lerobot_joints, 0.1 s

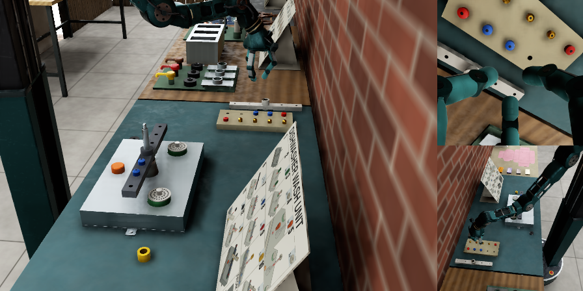R joints -21 35 59 -21 -59 -147, 608 167 969, 0 0 -100, -99 12 0, 30, tips 0 -23 152, 20 12 153, -20 12 152. Torso joints 837. Base. Camera 335 -1260 1504, 9 87 -49, 99 -10 0
{"j1.pos": -21.0, "j2.pos": 35.3, "j3.pos": 59.2, "j4.pos": -20.5, "j5.pos": -59.4, "j6.pos": -147.2, "grip.pos": 20, "thumb_x.pos": 0.0, "thumb_y.pos": -23.2, "thumb_z.pos": 152.4, "index_x.pos": 20.1, "index_y.pos": 11.6, "index_z.pos": 152.6, "middle_x.pos": -20.1, "middle_y.pos": 11.6, "middle_z.pos": 152.5, "t1.pos": 837.2, "forward.pos": 0.0, "left.pos": 0.0, "turn_left.pos": 0.0}

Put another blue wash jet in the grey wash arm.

{"j1.pos": -21.0, "j2.pos": 35.1, "j3.pos": 59.8, "j4.pos": -20.4, "j5.pos": -59.9, "j6.pos": -147.5, "grip.pos": 20, "thumb_x.pos": 0.0, "thumb_y.pos": -22.9, "thumb_z.pos": 152.6, "index_x.pos": 19.7, "index_y.pos": 11.7, "index_z.pos": 153.0, "middle_x.pos": -19.7, "middle_y.pos": 11.4, "middle_z.pos": 152.5, "t1.pos": 814.3, "forward.pos": 0.0, "left.pos": 0.0, "turn_left.pos": 0.0}
